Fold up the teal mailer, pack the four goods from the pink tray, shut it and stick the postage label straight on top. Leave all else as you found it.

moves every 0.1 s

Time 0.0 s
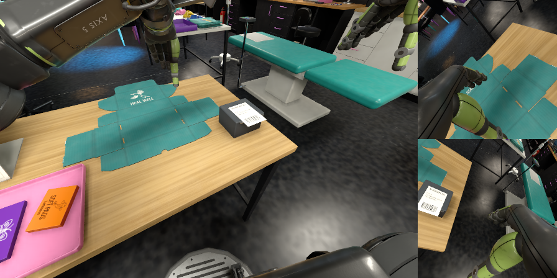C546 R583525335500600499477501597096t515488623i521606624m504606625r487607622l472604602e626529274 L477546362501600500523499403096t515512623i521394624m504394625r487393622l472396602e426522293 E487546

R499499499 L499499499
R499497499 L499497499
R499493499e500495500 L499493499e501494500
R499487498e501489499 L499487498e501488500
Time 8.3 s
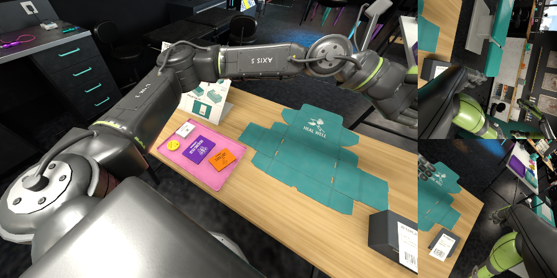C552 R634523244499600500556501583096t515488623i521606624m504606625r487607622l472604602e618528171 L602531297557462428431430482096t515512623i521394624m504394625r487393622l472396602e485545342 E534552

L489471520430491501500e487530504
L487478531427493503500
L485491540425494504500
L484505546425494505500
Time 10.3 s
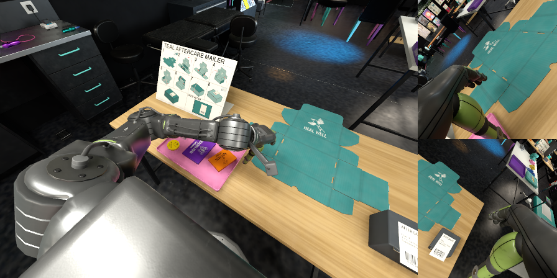C552 R634523244499600500556501583096t515488623i521606624m504606625r487607622l472604602e619528171 L543609324508599512420513442096t515512623i521394624m504394625r487393622l472396602e453588336 E534552

L476513488488490507500
L481509490491493505500
L487506493494495504500
L492503496497497502500
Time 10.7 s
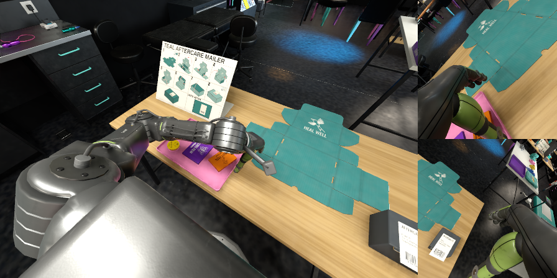C552 R634523244499600500556501583096t515488623i521606624m504606625r487607622l472604602e619528171 L536613320500600500426501433096t515512623i521394624m504394625r487393622l472396602e451589334 E534552

L496500498499499501500
hold
L499499500
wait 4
L498498500
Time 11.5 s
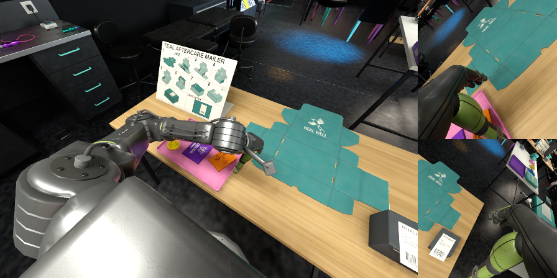C552 R634523244499600500556501583096t515488623i521606624m504606625r487607622l472604602e619528171 L535613320500600500426500433096t515512623i521394624m504394625r487393622l472396602e451590334 E534552

hold
hold
hold
L498520499
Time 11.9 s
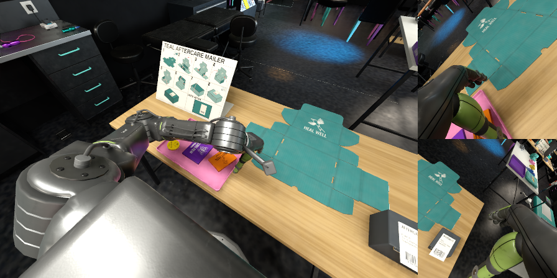C552 R634523244499600500556501583096t515488623i521606624m504606625r487607622l472604602e619528171 L535614320500600500426500433096t515512623i521394624m504394625r487393622l472396602e451589334 E534552

L497540499
L496547499
L497543500e485511489
L497535501
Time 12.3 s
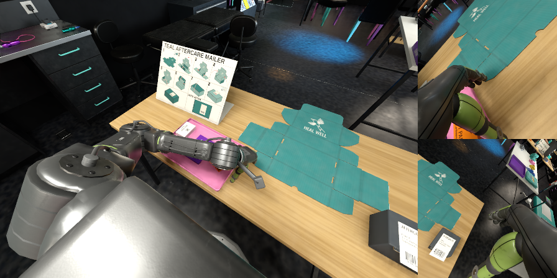C552 R634523244499600500556501583096t515488623i521606624m504606625r487607622l472604602e619528171 L534634319499600500426500433096t515512623i521394624m504394625r487393622l472396602e445596329 E534552

L496526502
L493515503
L490507505
L489502506
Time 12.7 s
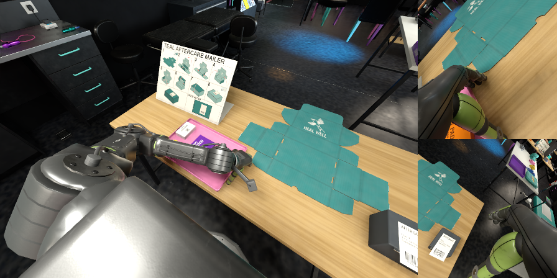C552 R634523244499600500556501583096t515488623i521606624m504606625r487607622l472604602e619528171 L531640321499600500426500433096t515512623i521394624m504394625r487393622l472396602e440596327 E534552

L490500507
L493499504
hold
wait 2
Rt500499500i500502500
